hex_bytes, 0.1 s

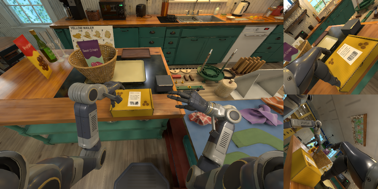R 161 402 301, -76 45 47, -52 -85 -3, 96, tips 15 -12 123, 24 106 124, 6 106 125, -10 40 66, -21 39 60. L -132 434 358, 4 98 18, -30 18 -94, 96, tips 15 12 123, 24 -106 124, 6 -107 126, -10 -40 66, -21 -39 60. Base. Head 0 49. Camera 577, 0 76 65, 100 0 0

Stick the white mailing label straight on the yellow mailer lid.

80080080080080080000080080080080080080080080080080080080080080080074687C78A8A47F6852000800800800800800800800800800800800800800800800800800800800800
